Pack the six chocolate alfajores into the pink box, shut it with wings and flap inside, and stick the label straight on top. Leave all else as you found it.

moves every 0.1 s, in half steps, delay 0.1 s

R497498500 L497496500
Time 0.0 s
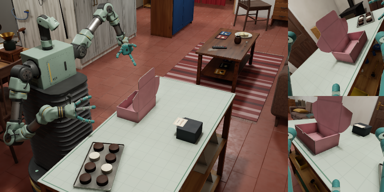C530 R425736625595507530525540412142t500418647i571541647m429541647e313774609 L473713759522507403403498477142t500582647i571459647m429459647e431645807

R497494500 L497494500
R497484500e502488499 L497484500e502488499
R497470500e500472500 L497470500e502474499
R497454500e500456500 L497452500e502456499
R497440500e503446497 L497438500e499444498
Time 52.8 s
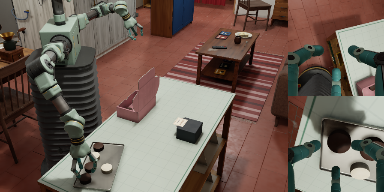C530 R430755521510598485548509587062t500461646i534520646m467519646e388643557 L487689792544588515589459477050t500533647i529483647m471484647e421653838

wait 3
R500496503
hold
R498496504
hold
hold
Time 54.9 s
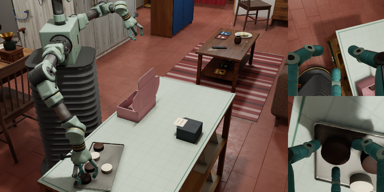C530 R430764522510598485548509587060t500462646i533519646m467519646e389651557 L487689792544588515589459477050t500533647i529483647m471484647e421653838

Rt500501500i497499500m502499500
Rt500503499i494497498m506497498
Rt500507497i489494496m510494496
R498484501
R498460501
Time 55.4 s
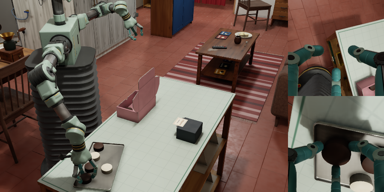C530 R430764522510598485548509587051t500467646i529517646m471517646e389651557 L487689792544588515589459477050t500533647i529483647m471484647e421653838

R502436512496498498500
R511420535488496494500
R520422559482494491500
R526442579482492491500e510426515
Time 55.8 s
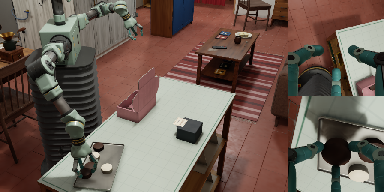C530 R431756523511598481547511587051t500467646i529516646m471517646e388644557 L487689791544588515589459477050t500533647i529483647m471484647e421653838

R530462591484490490500e494464508
R534476596484490490500e480492501
R539484608483488488500e475518495
R545486621483486488500
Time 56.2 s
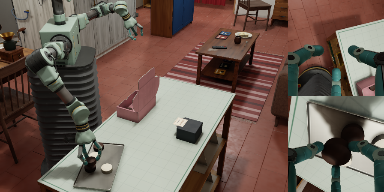C530 R436750537516595473543518588051t500467646i529516646m471517646e388635559 L487689792544588515589459477050t500533647i529483647m471484647e421653838

R549488633484484487500
R550488640487482487500
R549492643491480489500
R550494640495478494500
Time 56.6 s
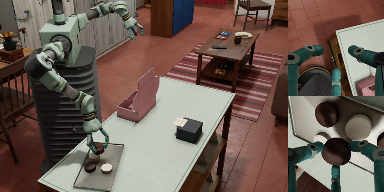C530 R445748560525591467535523591051t500467646i529516646m471517646e387643557 L487689792544588515589459477050t500533647i529483647m471484647e421653838

R550500640499478498500
R550502637504476502500
R553504638508476506500
R554504636510476510500
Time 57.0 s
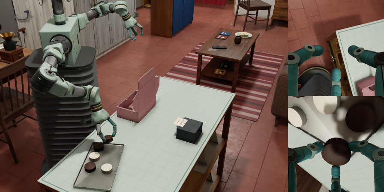C530 R453749582529591471524522595051t500467646i529516646m471517646e391660557 L487689792544588515589459477050t500533647i529483647m471484647e421653838

R554500636512478511500
R553492638513478513500
R547482640514478511500
R540472641514480511500
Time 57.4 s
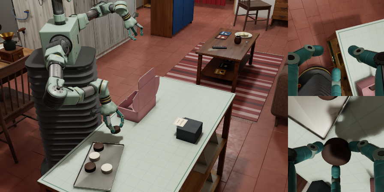C530 R460749600526594480513517598051t500467646i529516646m471517646e398677560 L487689792544588515589459477050t500533647i529483647m471484647e421653838

R534464640513482510500
R533458638510484510500
R536456639509486508500
R542456636507488505500
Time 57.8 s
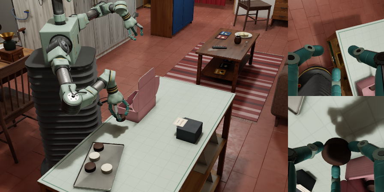C530 R466745622522597489503511599051t500467646i529516646m471517646e413692568 L487689792544588515589459477050t500533647i529483647m471484647e420653838

R552464633505492503500
R562472630503494503500
R575484624
R583496618
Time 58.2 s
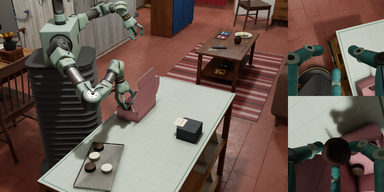C530 R476740646519598493498508600051t500467646i529516646m471517646e439696586 L487689792544588515589459477050t500533647i529483647m471484647e420653838

R591510609498498501500e589526621
R588520599498500501500
R572528576498500504500
R550526549499500506500
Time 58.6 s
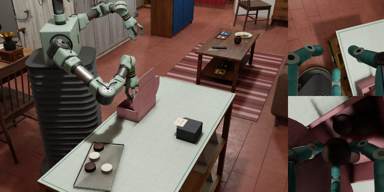C530 R489742660518598492498509600051t500467646i529516646m471516646e450698600 L487689792544588515589459477050t500533647i529483647m471484647e420653838

R527520524
R510510510
hold
hold
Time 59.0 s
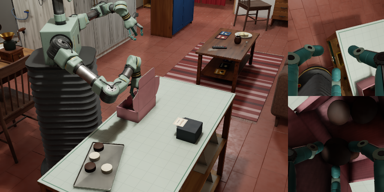C530 R494745665516598491497509600051t500467646i529516646m471516646e453701608 L487689792544588515589459477050t500533647i529483647m471484647e420653838

hold
Ri491494496
hold
hold
R499496496
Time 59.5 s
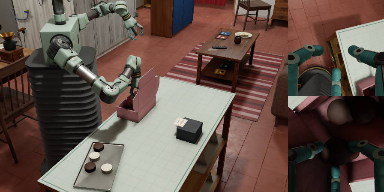C530 R494745665516598491497509600051t500466646i529516646m471516646e453702609 L487689792544588515589459478050t500533647i529483647m471484647e420653838

hold
hold
R497498497
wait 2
R497520500
